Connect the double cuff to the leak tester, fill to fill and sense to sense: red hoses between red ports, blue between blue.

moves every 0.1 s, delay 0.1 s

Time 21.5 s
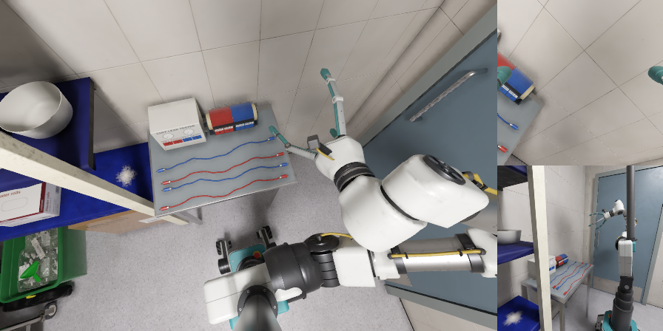C569 R535608324487542590592471527175t500404700i583548700m417548700e629601248

R499499498
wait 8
R498499499
R493499499t500506500i495497500m505497500
R488499499t500512500i490494500m510494500
R489498499t500512500i490494500m510494500
Rt500511500i491495500m509495500
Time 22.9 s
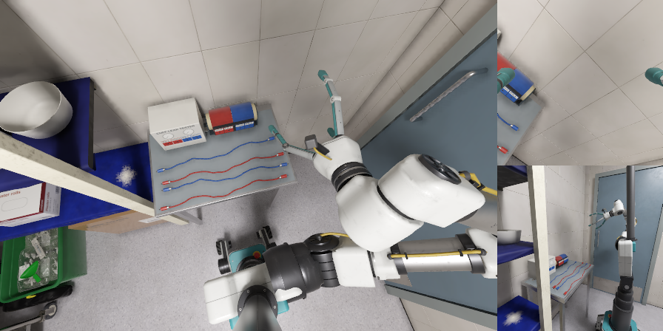C569 R534608325487542590592471527166t500410700i578545700m422545700e627599247

R497499499t500511500i490495500m510495500
Rt500511500i490495500m510495500
R499499498t500511500i491495500m509495500
Rt500511500i491494500m509494500
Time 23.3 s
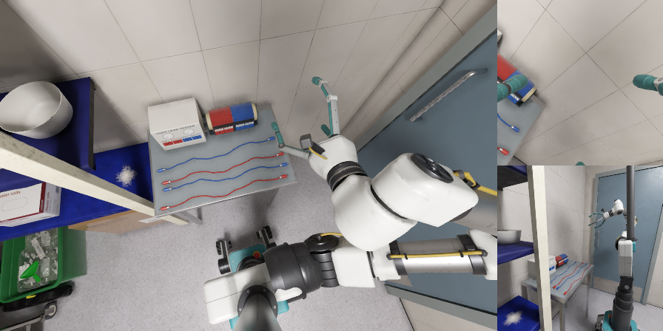C569 R532608325487542590592471527137t500426700i565538700m435538700e626597247

Rt500511500i491494500m509494500
Rt500511500i490494500m510494500
R498498497t500511500i490495500m510495500
Rt500511500i490494500m510494500
